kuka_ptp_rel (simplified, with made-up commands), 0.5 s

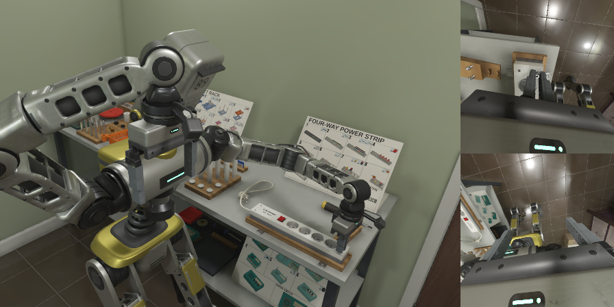R joints 164 40 -115 97 -33 111 -125, 282 -192 471, 0 0 -100, 0 -100 0, 110. L joints 61 54 -57 86 73 -98 19, 485 339 74, 0 0 -100, -14 -99 0, 8. Torso joints 378. Base. Camera 673 -543 793, -52 72 -45, 79 61 5

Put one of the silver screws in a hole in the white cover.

R: PTP_REL {A1 0.09, A2 0.08, A3 0.02, A4 0.07, A5 0.04, A6 0.03, A7 0.04}
L: PTP_REL {A1 -0.18, A2 -0.02, A3 0.00, A4 0.03, A5 -0.12, A6 0.17, A7 0.03}
L: GRIP(0.3)
